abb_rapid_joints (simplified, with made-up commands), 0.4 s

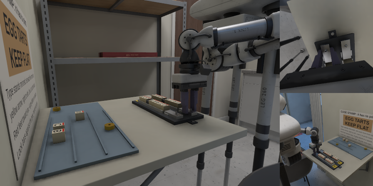R joints -94 105 82 142 77 85 -138, 516 114 28, 1 5 -100, 100 -1 0, 25. Torso joints 588. Base. Camera 913 515 194, -45 -87 -20, -88 47 -2
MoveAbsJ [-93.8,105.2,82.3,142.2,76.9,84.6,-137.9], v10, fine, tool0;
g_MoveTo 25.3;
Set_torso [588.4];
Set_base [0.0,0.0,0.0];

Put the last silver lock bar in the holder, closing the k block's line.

MoveAbsJ [-93.9,105.2,82.3,142.2,76.8,84.6,-137.8], v10, fine, tool0;
g_MoveTo 35.2;
Set_base [0.0,-0.2,0.0];
